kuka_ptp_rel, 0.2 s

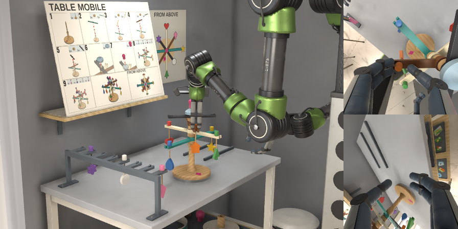R joints -66 -40 112 -88 -73 -61, 326 -140 870, 70 3 -72, -70 26 -67, 37, tips 0 -28 145, 12 27 147, -12 26 147. L joints -12 -5 129 23 -94 144, 422 117 993, -2 7 -100, 58 -81 -7, 27, tips 0 23 146, 12 -22 147, -12 -21 146. Torso joints 697. Base. Camera -534 1478 1405, 60 -77 -22, -79 -62 0

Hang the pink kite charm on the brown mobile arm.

L: PTP_REL {A1 0.03, A2 0.24, A3 0.27, A4 0.03, A5 -0.48, A6 0.18}
L: GRIP(28.4)
